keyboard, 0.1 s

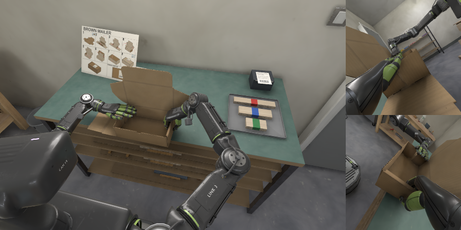R -8 729 580, 0 100 -1, -97 1 26, 4, tips 16 46 121, 22 64 124, 4 65 123, -12 65 121, -27 67 109. L -266 747 637, 59 77 -24, -75 63 19, 27, tips 48 -105 74, 26 -141 100, 5 -153 101, -18 -145 97, -40 -122 86. Base. Camera 1564, -1 73 68, 100 2 0

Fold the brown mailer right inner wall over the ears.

R> x4 L> a1 r15 w1 thumb 3 0 0 little 0 -1 -1
